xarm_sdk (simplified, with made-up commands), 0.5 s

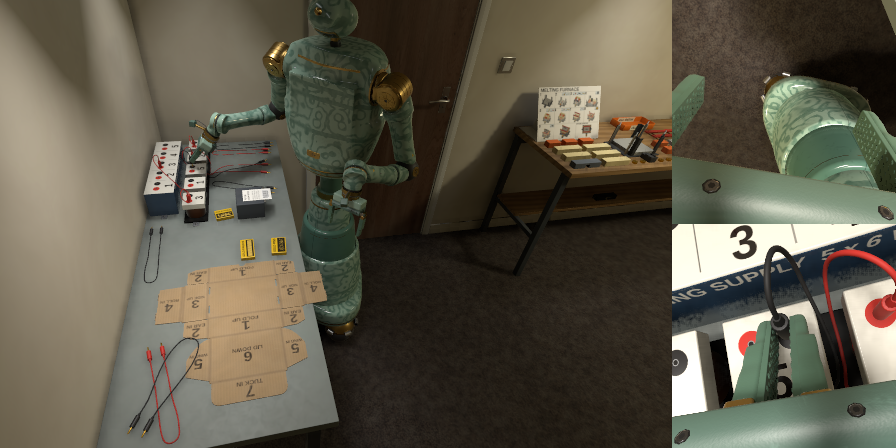R 287 -531 121, 46 -45 -77, -73 -68 -3, 10. L 283 237 121, 19 0 -98, 0 -100 1, 110. Base. Camera 1256 755 1036, -67 -38 -64, -53 84 6
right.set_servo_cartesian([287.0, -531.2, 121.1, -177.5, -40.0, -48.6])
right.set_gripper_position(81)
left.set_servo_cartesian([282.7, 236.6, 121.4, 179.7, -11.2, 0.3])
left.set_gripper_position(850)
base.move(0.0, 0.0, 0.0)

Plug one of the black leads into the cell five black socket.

right.set_servo_cartesian([288.3, -532.7, 114.7, -177.5, -40.1, -48.6])
right.set_gripper_position(0)
left.set_servo_cartesian([282.5, 236.9, 121.4, 179.7, -11.2, 0.3])
base.move(0.0, 0.1, 0.0)
